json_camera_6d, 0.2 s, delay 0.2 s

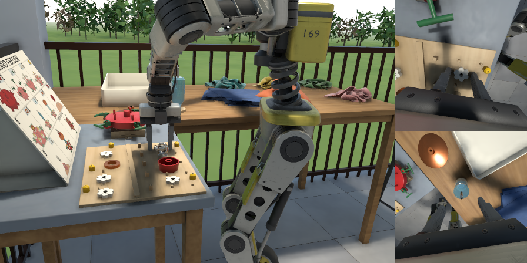R -79 -323 1296, -3 95 32, 10 -32 94, 76. L -109 40 926, -3 95 32, 98 -3 19, 46. Base. Camera 1163, 3 -95 -32
{"right": {"position": [-0.079, -0.323, 1.296], "rotation": [-0.994, -0.065, 0.085, 0.102, -0.318, 0.942], "gripper": 0.076}, "left": {"position": [-0.109, 0.040, 0.926], "rotation": [-0.185, -0.321, 0.929, 0.982, -0.027, 0.186], "gripper": 0.046}, "base": [0.000, 0.000, 0.000]}

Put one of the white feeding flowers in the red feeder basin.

{"right": {"position": [-0.079, -0.323, 1.296], "rotation": [-0.994, -0.065, 0.086, 0.102, -0.318, 0.943], "gripper": 0.076}, "left": {"position": [-0.109, 0.041, 0.926], "rotation": [-0.185, -0.322, 0.929, 0.982, -0.027, 0.186], "gripper": 0.022}, "base": [0.000, 0.000, 0.000]}
